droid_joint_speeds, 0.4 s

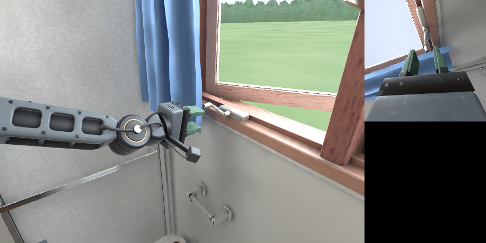R joints 5 -2 115 -41 -21 -45, 595 -2 1352, 98 15 -12, -14 11 -98, 35. Torso joints 595. Camera 296 -420 1587, 48 77 -43, 84 -54 -3

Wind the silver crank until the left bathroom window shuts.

[0.09, 0.26, -0.14, -0.07, -0.50, -0.27, 0.63, 0.000]
